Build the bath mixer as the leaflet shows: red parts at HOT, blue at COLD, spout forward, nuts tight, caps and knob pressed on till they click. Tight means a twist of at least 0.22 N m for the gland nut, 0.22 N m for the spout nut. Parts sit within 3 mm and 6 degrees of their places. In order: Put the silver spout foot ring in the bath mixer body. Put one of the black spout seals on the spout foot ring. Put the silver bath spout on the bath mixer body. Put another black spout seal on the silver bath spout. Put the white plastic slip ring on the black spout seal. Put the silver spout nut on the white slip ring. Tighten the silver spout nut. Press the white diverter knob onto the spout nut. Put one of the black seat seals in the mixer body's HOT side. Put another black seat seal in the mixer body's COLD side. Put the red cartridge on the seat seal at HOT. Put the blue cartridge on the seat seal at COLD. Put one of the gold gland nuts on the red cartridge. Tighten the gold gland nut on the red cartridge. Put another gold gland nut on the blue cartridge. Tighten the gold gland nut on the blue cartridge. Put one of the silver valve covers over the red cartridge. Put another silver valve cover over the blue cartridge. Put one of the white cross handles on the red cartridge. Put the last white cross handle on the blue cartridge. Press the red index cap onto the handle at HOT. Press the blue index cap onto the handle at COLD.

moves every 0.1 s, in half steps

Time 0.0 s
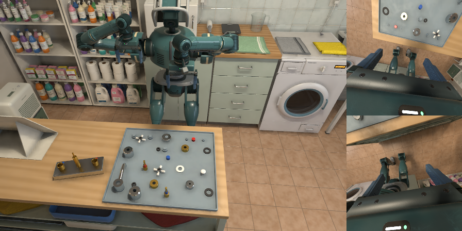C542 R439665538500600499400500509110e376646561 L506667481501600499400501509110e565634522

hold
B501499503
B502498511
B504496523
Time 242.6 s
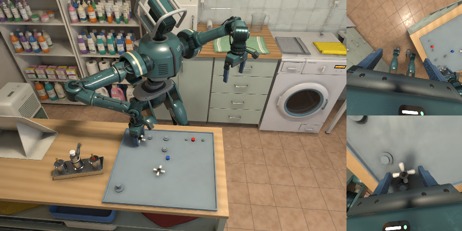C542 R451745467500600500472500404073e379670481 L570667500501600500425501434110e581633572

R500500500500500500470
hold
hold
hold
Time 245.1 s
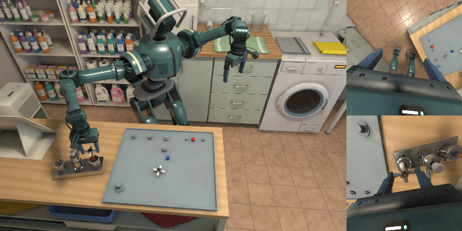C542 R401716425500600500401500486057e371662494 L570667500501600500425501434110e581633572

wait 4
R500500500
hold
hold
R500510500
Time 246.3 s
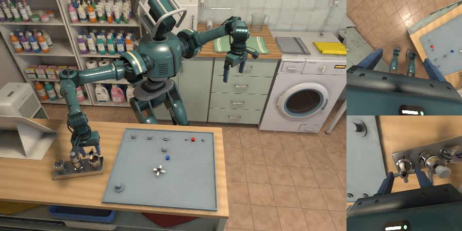C542 R401722425500600500401500486057e371662494 L570666500501600500425501434110e581633572

R500536500
R500530500
R500518500e500506500
R500508500e499506502
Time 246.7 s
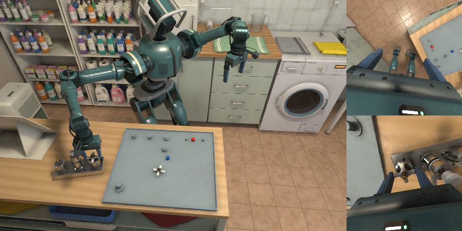C542 R401727425500600500401500486057e371663493 L570667500501600500425501434110e581633572

R500504500e499504502
hold
hold
R500500500500500500500
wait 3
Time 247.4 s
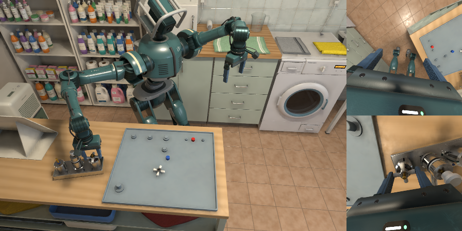C542 R401727425500600499401500486057e371663493 L570667500501600500425501434110e581633572

R500500500500500500515
hold
hold
hold
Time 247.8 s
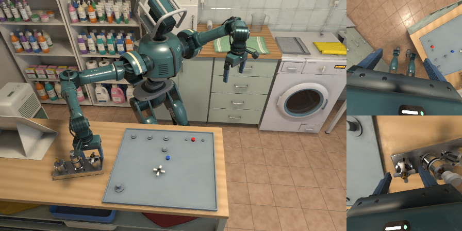C542 R401727425500600499401500486072e371663493 L570667500501600500425501434110e581633572

hold
R500484500
R500462500
R508438499500496500500
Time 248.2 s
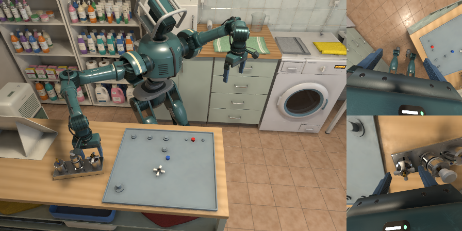C542 R401723425500600499401500486072e371663494 L570667500501600500425501434110e581633572

R522426497502490501500
R551452494502472501500
R580492492500454500500
R597516490500452500500
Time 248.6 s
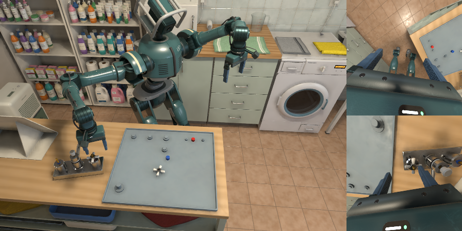C542 R412713424500600500406500467072e374665489 L570666500501600500425501434110e581633572

R601518488500462500500
R601518488500464500500
R603518489501460498500
R603520489501456498500
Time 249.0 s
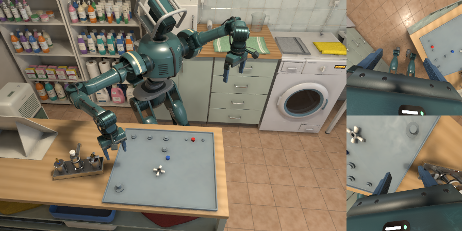C542 R434717422500600500420500440072e384672476 L570666500501600500425501434110e581633572

R603518489500454500500
R601518491500454500500
R603518489498456499500e573528453
R601518488498456499500e573520458
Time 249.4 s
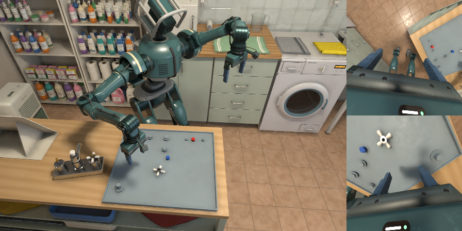C542 R454721420500600501442500419072e399680465 L570666500501600500425501434110e581633572

R601518488500456500500
R589526491500462500500
R573534494498466499500
R544532496498478499500
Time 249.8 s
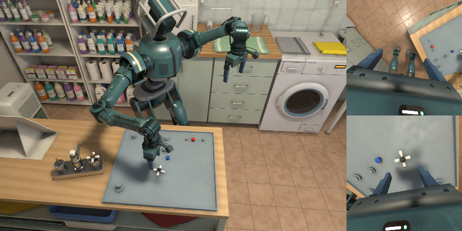C542 R476727418500600500473500404072e415684459 L570667500501600500425501434110e581633572

R517528498
R504518498
R501510498
R500504500
